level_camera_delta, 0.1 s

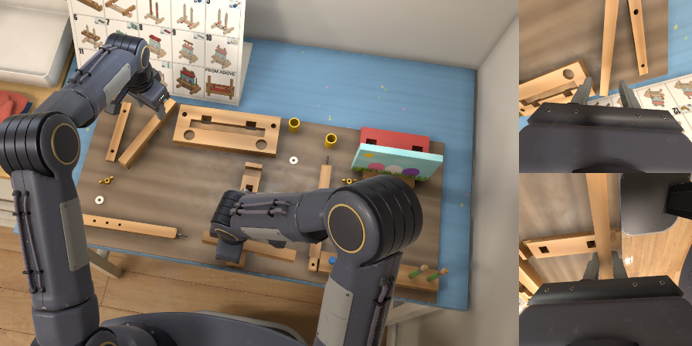R -67 1069 243, -8 100 2, -21 0 -98, 21. L -263 1061 558, 0 100 0, -83 0 56, 50. Base. Camera 1166, -1 94 35, 100 1 0

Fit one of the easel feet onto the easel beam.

R476512490500496501479 L500500500 B500500500
